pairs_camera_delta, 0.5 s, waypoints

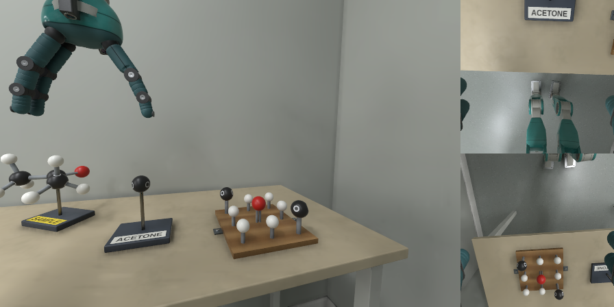R 148 -171 142, 0 100 9, -97 2 -24, 126, tips 0 -75 146, 12 74 147, -12 74 147. L -203 -69 253, 0 100 10, 97 -2 24, 126, tips 0 75 145, 12 -74 147, -12 -74 147. Base. Head -14 5. Camera 1061, 0 -100 -9

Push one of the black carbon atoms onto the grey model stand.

R: position x=+0 y=-1 z=+0 rotation rx=+0.1 ry=+0.0 rz=+0.0 | L: position x=+0 y=-1 z=+0 rotation rx=+0.1 ry=+0.0 rz=+0.0 | base forward=+23 left=+27 turn_left=-4.4
